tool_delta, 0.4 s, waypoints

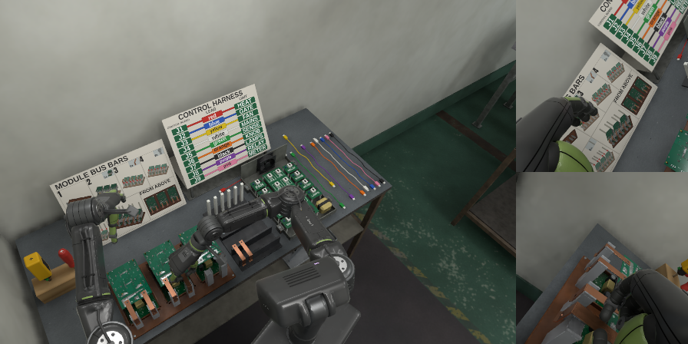R -190 1219 521, -8 100 -6, -81 -10 -58, 3, tips 18 33 106, 18 58 108, 7 45 65, -10 41 58, -22 41 52. L -359 958 581, 1 100 0, 8 0 -100, 96, tips 15 22 118, 21 -115 119, 4 -115 120, -13 -116 116, -28 -113 96. Base. Camera 1339, 4 78 63, 100 -5 0

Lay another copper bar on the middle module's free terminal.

R501498500500500500497t500502499i501495498m500500500r500500500l500500500 L500500500m500500501r500500500l500500500 B500500500
